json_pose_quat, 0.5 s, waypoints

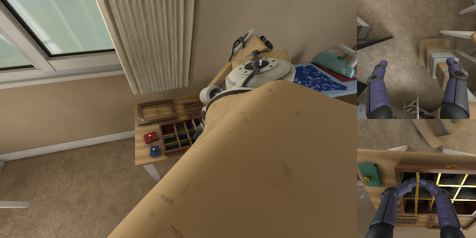R 110 -387 64, 6 -6 -100, 70 72 0, 0, tips 0 -5 146, 0 10 146. L 330 290 320, 0 0 -100, 0 -100 0, 126, tips 0 75 146, 0 -74 147. Base. Head -58 54. Camera 56 -63 655, 31 -50 -81, -85 -53 0
{"right": {"position": [0.110, -0.387, 0.064], "rotation": [0.039, 0.377, 0.925, -0.016], "gripper": 0.000, "thumb": [0.000, -0.005, 0.146], "index": [0.000, 0.010, 0.146]}, "left": {"position": [0.330, 0.290, 0.320], "rotation": [0.000, -1.000, 0.000, 0.001], "gripper": 0.126, "thumb": [0.000, 0.075, 0.146], "index": [0.000, -0.074, 0.147]}, "base": [0.000, 0.000, 0.000], "head": [-1.012, 0.937]}

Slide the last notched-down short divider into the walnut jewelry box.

{"right": {"position": [0.109, -0.387, 0.054], "rotation": [0.042, 0.377, 0.925, -0.019], "thumb": [0.000, 0.016, 0.134], "index": [0.000, -0.021, 0.127]}, "head": [-1.011, 0.937]}
